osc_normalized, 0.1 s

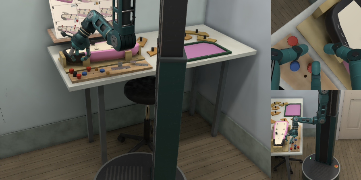R 336 -253 895, 26 -36 -90, -66 -74 11, 33, tips 0 -25 152, 22 13 153, -21 12 152. Base. Camera 8 1238 1549, 2 -87 -49, -100 -2 1

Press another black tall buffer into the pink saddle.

[0.005, 0.040, -0.014, 0.093, -0.028, -0.189, 0.55, 0.000, 0.000, 0.000, 0.000, 0.000, 0.000, 0.000, 0.000, 0.000, 0.000, 0.000, 0.000]
